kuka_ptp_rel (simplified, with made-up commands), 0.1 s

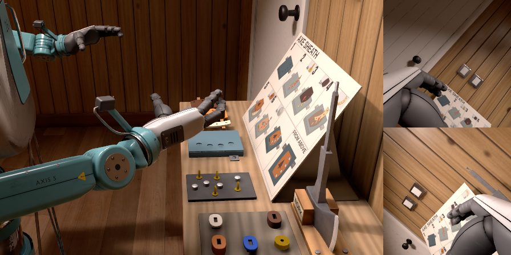R joints -22 41 -3 116 7 15 118, 416 -239 253, 45 89 9, 89 -45 5, 96, tips 15 -12 123, 21 106 124, 4 106 125. L joints -29 41 6 109 -13 40 131, 355 259 247, 25 -97 6, -94 -25 -24, 96, tips 15 12 123, 21 -106 124, 4 -106 125. Torso joints 355. Base. Camera 157 -903 552, 33 83 -45, 93 -38 -1

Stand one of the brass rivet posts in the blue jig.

; hold
